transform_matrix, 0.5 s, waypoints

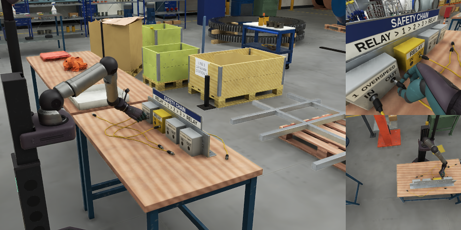R 645 257 43, 58 32 -75, 47 -88 -2, 5, tips 15 33 124, 18 60 125, 6 45 62, -11 43 56, -22 41 51. Base. Camera -186 -1751 915, 43 83 -37, 89 -46 0
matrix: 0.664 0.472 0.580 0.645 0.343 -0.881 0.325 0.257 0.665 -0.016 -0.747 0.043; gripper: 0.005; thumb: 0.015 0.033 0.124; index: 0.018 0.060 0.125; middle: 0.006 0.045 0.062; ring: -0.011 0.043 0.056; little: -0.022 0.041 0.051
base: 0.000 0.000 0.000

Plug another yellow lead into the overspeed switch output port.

matrix: 0.691 0.387 0.610 0.656 0.278 -0.922 0.269 0.266 0.667 -0.017 -0.745 0.046; gripper: 0.000; thumb: 0.020 0.056 0.115; index: 0.020 0.035 0.114; ring: -0.011 0.043 0.055; little: -0.021 0.041 0.051
